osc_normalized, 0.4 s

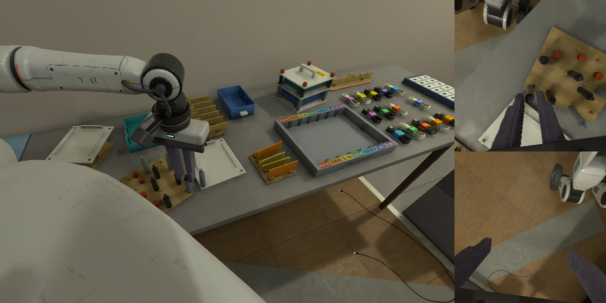R 289 -366 218, 0 0 -100, 0 100 0, 128. L 316 344 80, 0 0 -100, -42 91 1, 21. Base. Head 40 46. Camera 132 52 503, 53 45 -72, 64 -76 0

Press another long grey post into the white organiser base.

[0.000, 0.000, 0.000, 0.000, 0.000, 0.000, -1.00, -0.001, 0.001, -0.014, 0.000, 0.000, 0.000, 1.00, 0.000, 0.000, 0.000, 0.000, 0.000]
